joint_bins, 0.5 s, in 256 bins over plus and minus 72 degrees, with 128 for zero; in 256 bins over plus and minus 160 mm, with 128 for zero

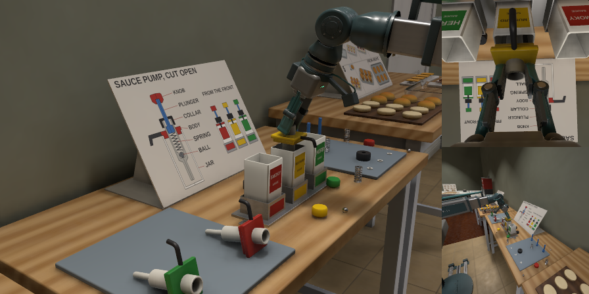R joints -5 97 50 46 -2 -72 6, 695 51 170, 42 0 -91, 0 100 0, 26. Torso joints 639. Base. Camera 224 931 425, 57 -77 -29, -80 -59 -1

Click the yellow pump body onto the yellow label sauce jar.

128 123 128 128 128 133 128 0 128 128 128 128
